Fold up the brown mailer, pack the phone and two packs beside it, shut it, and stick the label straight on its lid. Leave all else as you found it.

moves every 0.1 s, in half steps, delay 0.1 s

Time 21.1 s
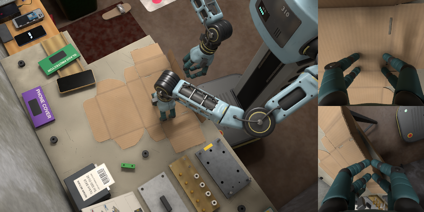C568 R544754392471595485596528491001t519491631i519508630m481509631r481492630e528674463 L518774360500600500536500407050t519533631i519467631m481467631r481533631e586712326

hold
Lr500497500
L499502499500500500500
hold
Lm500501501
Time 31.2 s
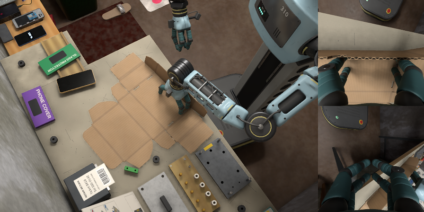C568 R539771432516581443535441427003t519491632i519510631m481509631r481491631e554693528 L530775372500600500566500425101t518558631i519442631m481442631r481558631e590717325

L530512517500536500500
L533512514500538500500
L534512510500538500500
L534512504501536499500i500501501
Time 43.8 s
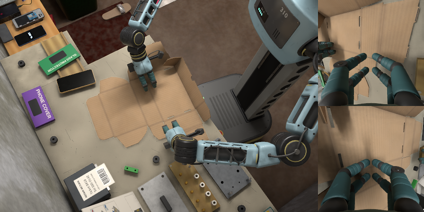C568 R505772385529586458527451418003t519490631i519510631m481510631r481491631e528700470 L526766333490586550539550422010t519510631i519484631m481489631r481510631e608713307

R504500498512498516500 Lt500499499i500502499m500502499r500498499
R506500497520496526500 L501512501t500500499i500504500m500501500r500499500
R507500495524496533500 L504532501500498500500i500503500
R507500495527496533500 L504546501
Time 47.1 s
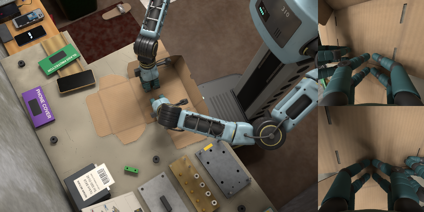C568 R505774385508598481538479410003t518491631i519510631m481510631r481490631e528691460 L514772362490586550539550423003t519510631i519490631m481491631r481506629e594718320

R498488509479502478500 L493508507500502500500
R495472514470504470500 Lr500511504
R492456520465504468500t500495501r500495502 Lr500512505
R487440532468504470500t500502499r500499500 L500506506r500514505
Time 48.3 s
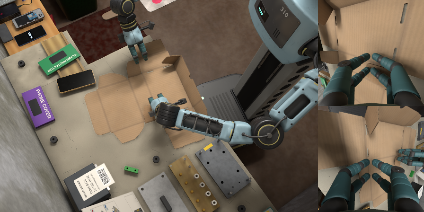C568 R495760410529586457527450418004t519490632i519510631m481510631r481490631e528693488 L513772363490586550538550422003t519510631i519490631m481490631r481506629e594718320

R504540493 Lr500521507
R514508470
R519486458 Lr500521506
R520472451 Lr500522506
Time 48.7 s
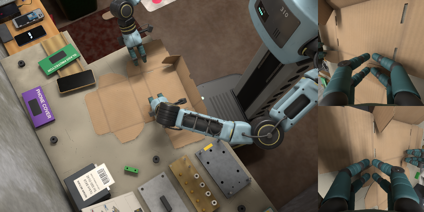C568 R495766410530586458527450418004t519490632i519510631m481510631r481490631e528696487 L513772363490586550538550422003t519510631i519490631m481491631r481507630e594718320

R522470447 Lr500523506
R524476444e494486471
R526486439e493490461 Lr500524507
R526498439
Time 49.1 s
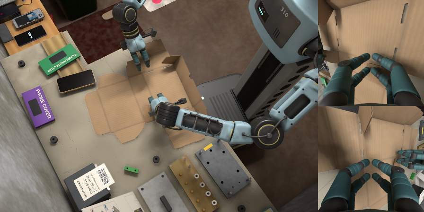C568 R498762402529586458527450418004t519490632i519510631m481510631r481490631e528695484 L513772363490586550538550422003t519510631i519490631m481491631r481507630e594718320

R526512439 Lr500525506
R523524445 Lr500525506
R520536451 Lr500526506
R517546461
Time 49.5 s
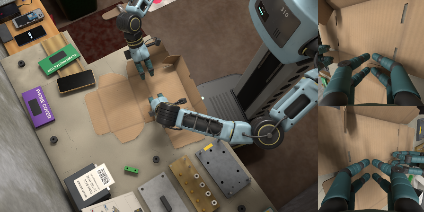C568 R502764393530586458527450418004t519490632i519510631m481510631r481490631e527695477 L513771363489586550538550422003t519510631i519490631m481491631r481507631e594717320

R513550471 Lr500527506
R508540483
R504524490 Lr500528506
hold
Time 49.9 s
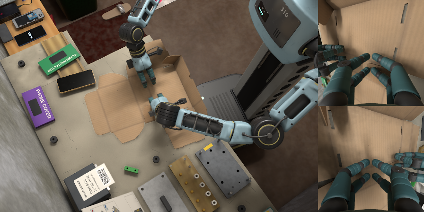C568 R504771388530586458527450418004t519490632i519510631m481510631r481490631e528699472 L513771363489586550538550422003t519510631i519490631m481491631r481507631e594717320

hold
Lr500529506
L504506501
L506470500r500530506
R501492501t500495500i500506500m500505500r500494500 L513432498500500497500
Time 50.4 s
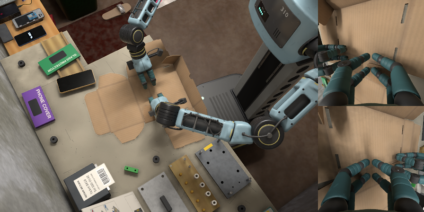C568 R504772388529586458527450418004t519490632i519510631m481510631r481490631e528700471 L513771363489586550538550422003t519510631i519490631m481491631r481508631e594717320

R501460501t500483500i500518500m500517500r500482500 L539410495494500503500r500527504
R506428503503500503500t500472500i500528500m500528500r500471500e494456516 L572410495488500510500r500513501
R519424503509500511500t500471500i500530500m500531500r500470500e492442517 L606428494484500515500r500494499
R533444500519498518500t500480499e493438499 L629448496485500516500r500479496
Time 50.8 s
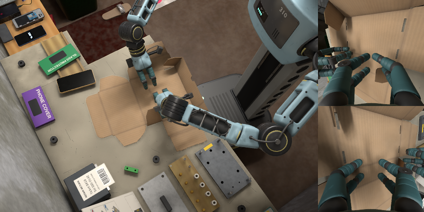C568 R504766388529586458527451417045t519468632i519530632m481529632r481470632e527697473 L519759363487588546537547420003t519510631i519490631m481491631r481535636e597714315

R544472497527498524500r500488499 L639470497493502513500r500477495
R551492495530496527500 L643488498501502511500r500483496
R557504497532496530500 L644500496506502508500
R565510503534498528500 L646504498507502507500
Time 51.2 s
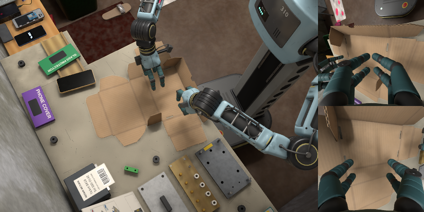C568 R510761387518594470533466412075t519454631i519545631m481546631r481454631e526688473 L539754362480588542533547418003t519510631i519490631m481491631r481513632e615711303

R583518513537498525500e504456455 L647504499509502505500r500498499
R596528525538500521500e506460452 L644506499510502507500
R595546530535500515500 L629522499510502507500
R582558529529500513500 L605546498509502508500
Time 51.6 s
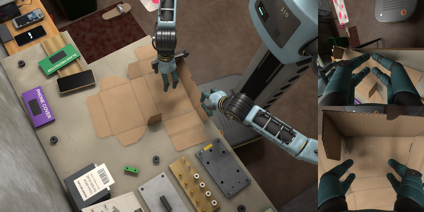C568 R522764390505599489537488408076t519454631i519545631m481546631r481454631e527681467 L561755361476585546530552420003t519510631i519491631m481491631r481510631e637704297

R555550520519500506500 L571580497510502509500
L541602497509502511500
L520586496
L510552498
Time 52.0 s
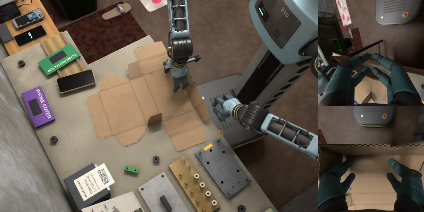C568 R530771393500600500538500407076t519454631i519545631m481546631r481454631e528680461 L572767361472581551527558423003t519510631i519491631m481491631r481510631e650697297

hold
L503506503
hold
hold
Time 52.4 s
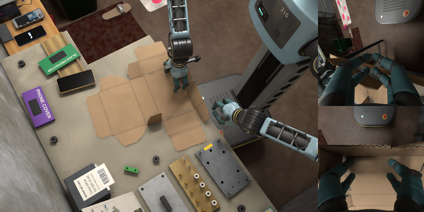C568 R531772393501600500538500407076t519454631i519545631m481546631r481454631e528681461 L573772361471581552526558423003t519510631i519491631m481491631r481510631e651699297

R504502496
R507506490500502500500 L499498499
R507514490 L491498486500502500500
R504520493 L479498470
R503526497 L464498462
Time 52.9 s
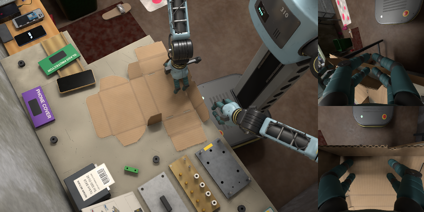C568 R531772392501600500537500407076t519454631i519545631m481546631r481454631e528681459 L573772360471581552526558423003t519510631i519491631m481491631r481510631e650699297

R501528501 L453498462
R502522504 L449500464
R502524504i500501500 L449502464
L448502466
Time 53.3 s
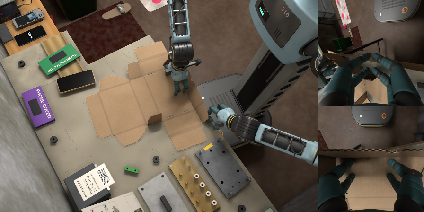C568 R531774391500600500537500407076t519453631i519545631m481546631r481453631e528683458 L567771354472581552525559423003t519510631i519491631m481491631r481510631e648701297

Rt499501501r500501501 L445500471
Ri500502500 L447500481e465522503
Rt499502501 L446500491e461524505
Rr500502501 L448500501e458522505
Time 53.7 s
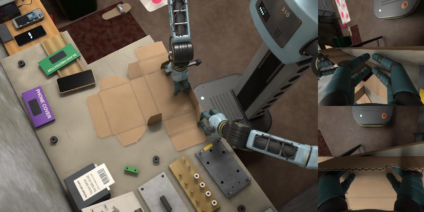C568 R531774391500600500537500407076t519453631i519545631m481545631r481453631e528683458 L559772349472581552525559423003t519510631i519491631m481491631r481510631e643705297

L451498509
Ri500503501 L464498510m500499500
Rt499502501m500501501
Rr500502501 Lm500499501
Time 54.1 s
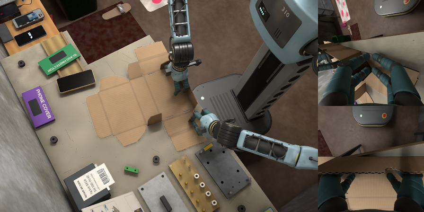C568 R531774391500600500536500407076t519453631i519545631m481546631r481453631e528683458 L551772350472581552525559423003t519510631i519491631m481491631r481510631e637709298

Rt499502501
Ri500503500m500501500
Rt499503500 Lm500498501
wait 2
Ri500503500 L496502502
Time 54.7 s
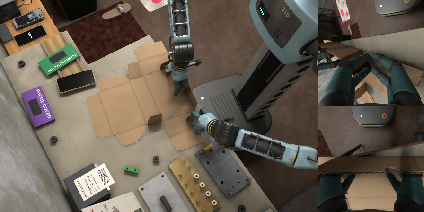C568 R531774391500600500536500407075t518454631i519546631m481546631r481454631e528683458 L550772350471581552525558423003t519510631i519491631m481491631r481510631e636709298

hold
hold
L496500502m500498500
Ri500503501
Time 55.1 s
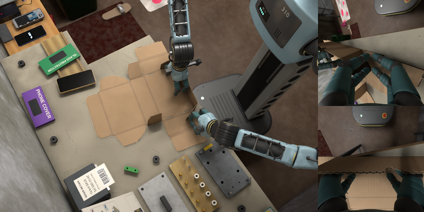C568 R531774391500600500536500407075t518454631i519546631m481546631r481454631e528683458 L550772350471581552525558423003t519510631i519491631m481491631r481510631e636709298

Rt500502501
hold
Ri500504501
Rt500501500 L487500505496500496500
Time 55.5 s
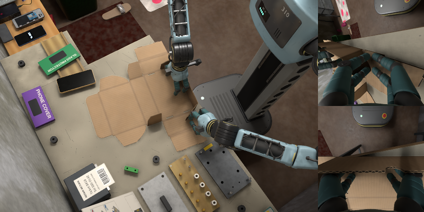C568 R531774391500600500536500407075t518454631i519546631m481546631r481454631e528683458 L550772350471581552525558423003t519510631i519491631m481490631r481510631e636709298

Ri500504500m500501501r500502500 L469498513488500489500
L444496522482500481500
Rt501501500 L424492533478500477500
L423492549481498477500
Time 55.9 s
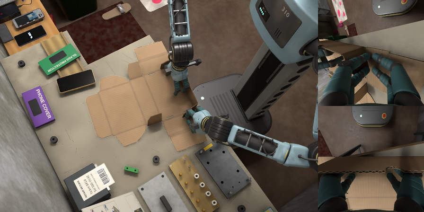C568 R531774391500600500536500407075t518454631i519546631m481546631r481454631e528683458 L545772352476585547528553420003t519510631i519491631m481490631r481510631e631711300

Rr500502501 L442494569
L478496583m500501500
L515498587i500499500
Ri500504500 L534500572
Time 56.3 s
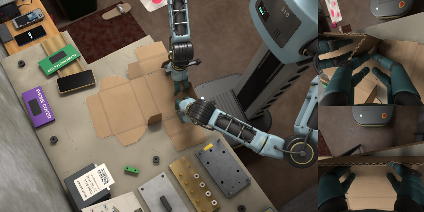C568 R531774391500600500537500407075t519454631i519546631m481546631r481454631e528683458 L537771362484590541533544417002t519510631i519492631m481490631r481510631e615716305

Rt500501501 L529500545i500498500
hold
hold
Rm500501500
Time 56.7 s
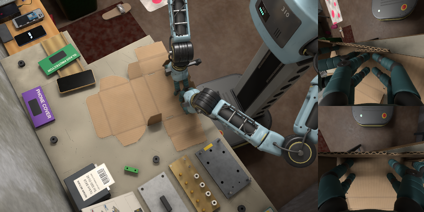C568 R531774391500600500537500407075t519454631i519546631m481546631r481454631e528683458 L541771369483590541533544416004t518510632i519490631m481490631r481510631e615717306

Rt500501501i500504500m500501500
Lt501499499
Li500501500
L502502483
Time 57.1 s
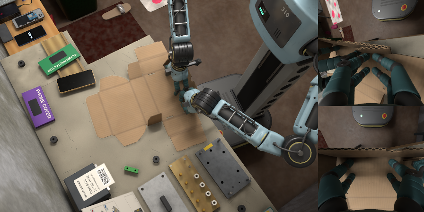C568 R531774391500600500537500407076t519454631i519546631m481546631r481454631e528683458 L541771369483590541533544416004t518510631i519490631m481490631r481510631e615717306

L502500448
Rm500500501 L516498414
Rm500500501 L541496396
Rt501500500 L573492418
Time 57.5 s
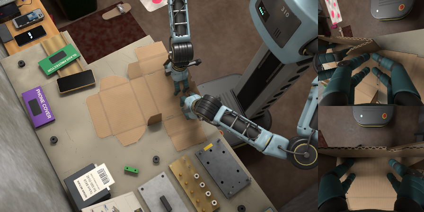C568 R531774391500600500537500407076t519455631i519547631m481546631r481454631e528683458 L543770361483590541533544417002t519509631i519491631m481490631r481510631e618716304

L607490460
Ri500503500 L622488512
Rm500501500 L624488560
Ri500502500m500501500 L595488589
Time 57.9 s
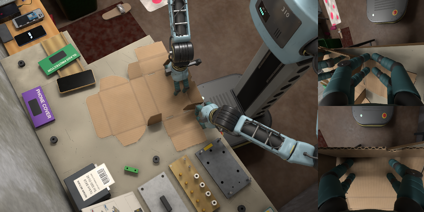C568 R531774391500600500537500407077t519454631i519547631m481546631r481454631e528683458 L558769355483590541533544417002t519509631i519491631m481490631r481510631e633709298

L547488603e485512505
L488488581e447530514
L437490537
Rt500500501 L423490498
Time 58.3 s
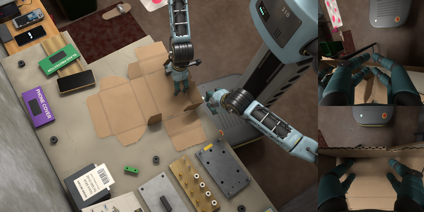C568 R531774391500600500537500407077t519454631i519547631m481546631r481454631e528683458 L565767369483590541533544417002t519509631i519491631m481490631r481510631e635709298

Rt500500501 L442490480
R500508503t500499500i500501500r500503500 L480472471493500499500
R500484503 L515444460482500499500
R499446504494500497500t500504500i500495500m500495500r500505500e498466520 L507428463471500496500t499513500i500487500m500487499r500512500
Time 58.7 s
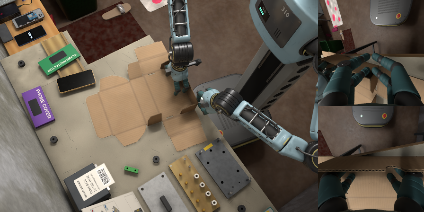C568 R531774391500600500537500407077t519454631i519547631m481546631r481454631e528683458 L557765366484590540533543416002t519509631i519491631m481490631r481510631e628711300

R495400509487500496500i500495500r500505500 L465428482466500490500t499524500i500476500m500472498r500523500
R483378522480500492500t500505500i500495500r500505500 L420444511465500485500t500521500m500478499r500521500
R461390540471502487500t500505500i500495500m500495500r500505500 L388462536465500482500t500512500m500487500
R433422561467502480500t500505500i500495500m500495500r500505500 L376480552467500483500m500497501
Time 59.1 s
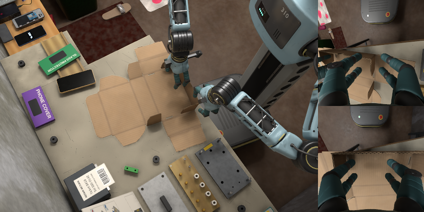C568 R530761392503600494537493407068t519459631i519543631m481542631r481460631e527677464 L552755362489596524535527410044t519531631i519470631m481468630r481529631e620708300

R409456579461502478500t500505500i500495500m500495500r500505500 L374494561467500486500
R394482592458502475500t500505500i500495500m500495500r500505500e516544639 L389516559471500490500
R385500598456502474500t500505500i500495500m500495500r500505500e524556625 L414544549474500493500
R387516597455502472500t500505500i500495500m500495500r500505500e523562594 L444578535480500495500
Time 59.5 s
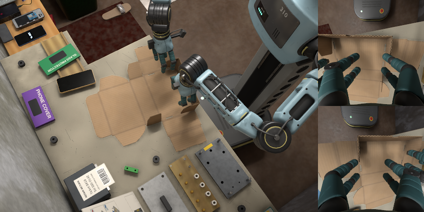C568 R516753403515595473533470411056t519465631i519537631m481536631r481465631e528678486 L533754370498600508536508407050t518533631i519467631m481467631r481533631e594709314

R392534588454504474500t500505500i500495500m500495500r500505500 L470608521486500498500
R397554580454504474500t500505500i500495500m500495500r500505500 L488606510
R403570574455504475500t500505500i500495500m500495500r500505500 L497574503
R422566559462504479500t500505500i500495500m500495500r500505500 L503538500
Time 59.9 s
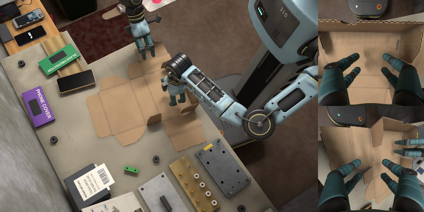C568 R499758416529582451525444421044t519471631i519532631m481531631r481471631e531689499 L527769373500600500536500407050t518533631i519467631m481467631r481533631e587713324

R453544536t500506500i500495500m500495500r500505500 L503512500499500501500
R479522516t500506500i500495500m500495500r500505500
R497506503t500506500i500495500m500495500r500505500
Rt500506500i500495500m500495500r500505500 L504500498
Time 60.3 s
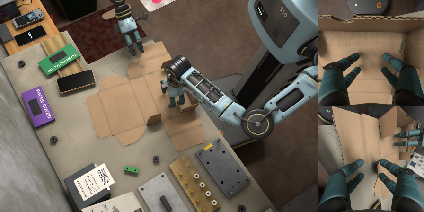C568 R491765422534572440519432429032t519478631i519526631m481525631r481476631e531699497 L527772373500600500536500407050t518533631i519467631m481467631r481533631e587714325

Rt500506500i500495500m500495500r500505500
R503500500500500500500t500506500i500495500m500495500r500505500
Rt500506500i500495500m500495500r500505500
Rt500506500i500495500m500495500r500505500 L504500498
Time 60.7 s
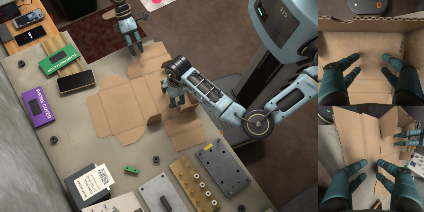C568 R491765422534572440519432429018t519486631i519520631m481519631r481482631e532699497 L527772373500600500536500407050t518533631i519467631m481467631r481533631e587714325

R504498498i500495500m500495500r500505500 L506500497
Ri500495500m500495500r500505500
Ri500495500m500495500r500505500
Ri500495500m500495500
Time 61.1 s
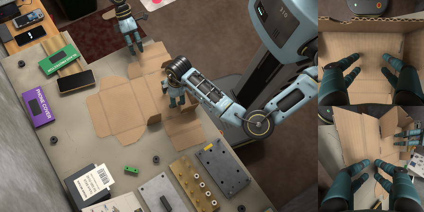C568 R491765422534572440519432429008t519490631i519514631m481514631r481488631e532699497 L527772373500600500537500407050t518533631i519467631m481467631r481533631e587715325

Rt500504498i500493497m500493497r500507497 L503498500
Rt500500499i500497500m500498500r500501500
R501500499t500499500 L503500500
R504518493 L501506499
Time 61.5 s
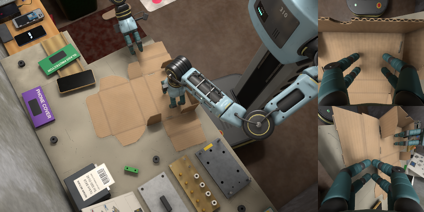C568 R491765422534572440519432429001t519492630i519509630m481509630r481492630e532699497 L527772373500600500537500407050t518533631i519467631m481467631r481533631e587715325

R507540490497502500500 L501516499
R509546484 L501526499
R509536481 L501532499
R512520475 L501526499
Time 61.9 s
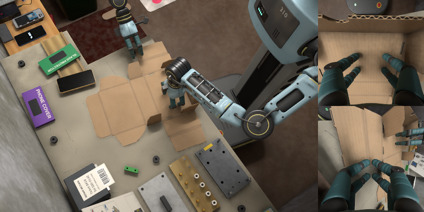C568 R491770420534571439518431430003t519491631i519509631m481509631r481491631e532701495 L527774373500600500536500407050t518533631i519467631m481468631r481533631e587715325

R513508471500500500500e495502482 L503526497m500499500
R513496463e494494483
R511484461 Lt500500501i500500501
R514474458
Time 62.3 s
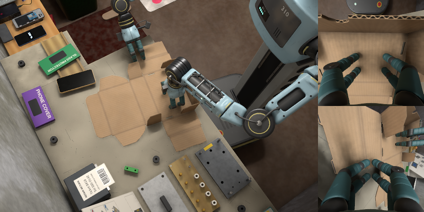C568 R493772416533571438518431430003t519491631i519509631m481509631r481491631e531703492 L527774373500600500536500407050t518533630i519467630m481468631r481533631e587715326

R516470455 Lm500498501
R519470447503500500500
R520474442507500501500
R520480440514498505500 Lr500499501
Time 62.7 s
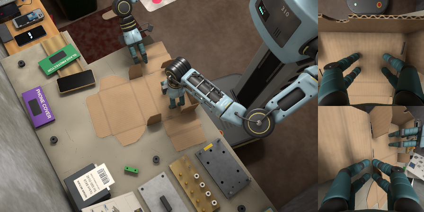C568 R496767409533572439518431429003t519491631i519509631m481509631r481491631e530700491 L527774373500600500536500407050t518533631i519467631m481468631r481533631e587715326

R521486438522498509500
R521492438526496510500m500501500e483464447
R521498438529496510500 Li500500502m500497501
R521506438524496509500 Lt500500501
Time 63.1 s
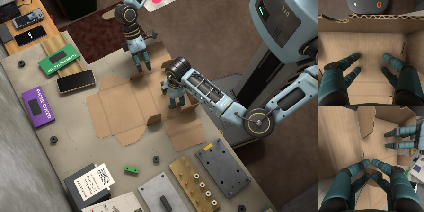C568 R499765400531579448522440423003t519491631i519509631m481508630r481491631e528697486 L527774373500600500536500407050t518533631i519467631m481468631r481533631e587715326

R523514440520498508500
R523528437m500503501 Lm500497501
R521538435 L503526497i500500501
R516534450 Lm500497501
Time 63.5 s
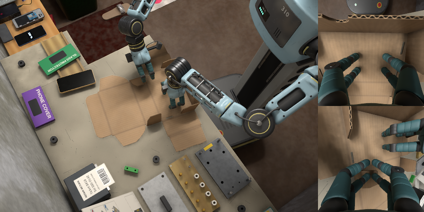C568 R503768391528585457525450417003t519491631i519509631m481509631r481491631e527694476 L527774373500600500536500407050t518533631i519467631m481467631r481533631e587715326

R510522468m500500501
R504510487m500499500
Rr500498501
Rr500497501 Lt501501501
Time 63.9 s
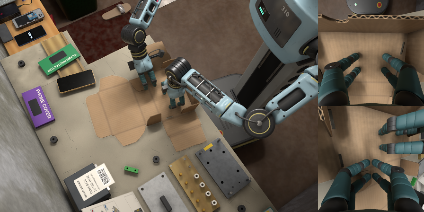C568 R505771386528586457525450417003t519491631i519509631m481510631r481493630e527697470 L527774373500600500536500407050t518533631i519467631m481467631r481533631e587715326

Lm500496501
Rr500496502
R500498497r500495502
R499466501e495478506
R496426507r500495502e494454522
R491396516501500501500r500496502e493436531 Lm500496500
